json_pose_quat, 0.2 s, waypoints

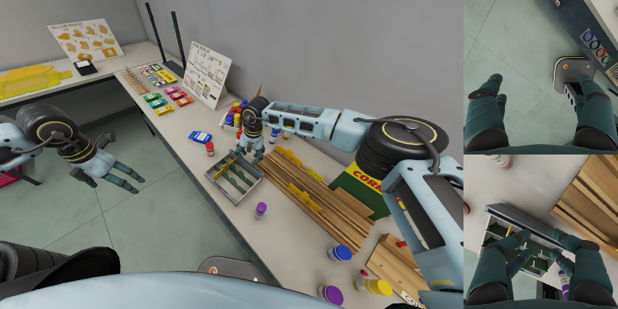R 516 0 101, 0 0 -100, -12 -99 0, 28, tips 19 -22 131, 19 22 131, -19 22 131, -19 -22 131. L 299 388 181, 0 0 -100, 0 -100 0, 112, tips 19 66 131, 19 -66 131, -19 -66 131, -19 66 131. Base. Camera 128 13 597, 62 9 -78, 15 -99 0
{"right": {"position": [0.516, 0.000, 0.101], "rotation": [0.002, 0.998, -0.058, -0.001], "gripper": 0.028, "thumb": [0.019, -0.022, 0.131], "index": [0.019, 0.022, 0.131], "middle": [-0.019, 0.022, 0.131], "ring": [-0.019, -0.022, 0.131]}, "left": {"position": [0.299, 0.388, 0.181], "rotation": [0.001, 1.000, 0.000, -0.001], "gripper": 0.112, "thumb": [0.019, 0.066, 0.131], "index": [0.019, -0.066, 0.131], "middle": [-0.019, -0.066, 0.131], "ring": [-0.019, 0.066, 0.131]}, "base": [0.000, 0.000, 0.000]}

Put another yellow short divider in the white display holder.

{"right": {"position": [0.534, -0.046, 0.102], "rotation": [0.002, 0.998, 0.055, -0.001], "gripper": 0.029, "thumb": [0.019, -0.023, 0.131], "index": [0.019, 0.023, 0.131], "middle": [-0.019, 0.021, 0.132]}, "left": {"rotation": [0.000, 1.000, 0.000, -0.001]}}
